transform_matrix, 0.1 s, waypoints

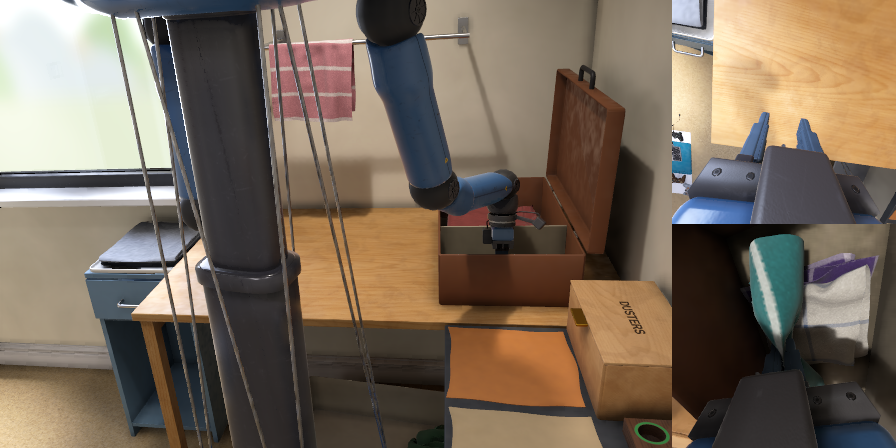R 437 -370 817, -22 -4 -98, 96 17 -22, 8. L 341 358 982, 20 4 -98, 20 -98 1, 41. Base. Camera -895 -507 1516, 85 37 -38, 37 -93 -8
right matrix: -0.177 0.960 -0.216 0.437 0.984 0.173 -0.039 -0.370 0.000 -0.219 -0.976 0.817; gripper: 0.008
left matrix: 0.957 0.205 0.204 0.341 0.202 -0.979 0.037 0.358 0.207 0.006 -0.978 0.982; gripper: 0.041
base: 0.000 0.000 0.000

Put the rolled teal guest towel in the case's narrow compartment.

right matrix: -0.177 0.956 -0.235 0.434 0.984 0.172 -0.041 -0.370 0.001 -0.238 -0.971 0.812; gripper: 0.006
left matrix: 0.956 0.207 0.209 0.341 0.204 -0.978 0.034 0.358 0.211 0.010 -0.977 0.983
